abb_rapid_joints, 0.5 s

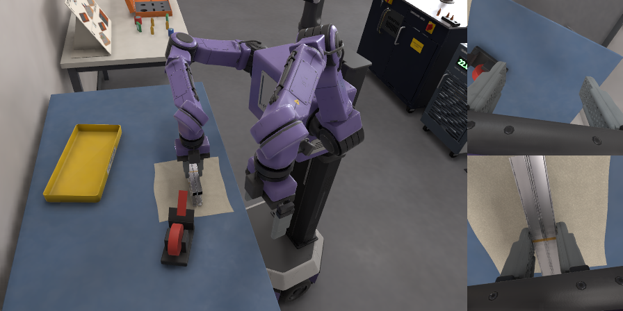R joints 106 8 80 88 -43 -100 33, 450 60 67, 0 0 -100, -97 26 0, 30. L joints 160 -13 -45 89 56 -103 -11, 441 421 283, 0 0 -100, 0 100 0, 94. Torso joints 694. Base. Camera 727 767 844, -37 -63 -68, -88 47 5
T_ROB_R: MoveAbsJ [106.3,8.4,80.2,88.4,-42.7,-100.3,33.5], vmax, fine, tool0;
T_ROB_R: g_MoveTo 29.9;
T_ROB_L: MoveAbsJ [159.9,-13.3,-44.8,89.4,55.6,-103.0,-11.1], vmax, fine, tool0;
T_ROB_L: g_MoveTo 94.0;
Set_torso [693.8];
Set_base [0.0,0.0,0.0];

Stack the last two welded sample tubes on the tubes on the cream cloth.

T_ROB_R: MoveAbsJ [102.6,8.7,78.7,89.6,-47.8,-97.2,33.0], vmax, fine, tool0;
T_ROB_R: g_MoveTo 0.2;
T_ROB_L: MoveAbsJ [160.0,-13.4,-44.8,89.5,55.6,-103.0,-11.2], vmax, fine, tool0;
